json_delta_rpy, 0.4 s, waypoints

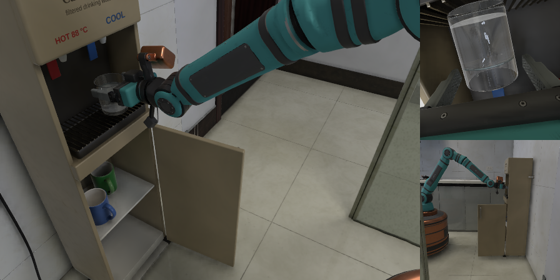R 670 -806 780, 67 -72 -17, 73 68 0, 99. Camera 612 11 1211, -20 -76 -62, -97 25 0

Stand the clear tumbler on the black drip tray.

{"arm": {"position": {"x": -67.0, "y": 72.3, "z": 10.4}, "rotation": {"roll": 3.0, "pitch": 3.0, "yaw": 0.1}}}
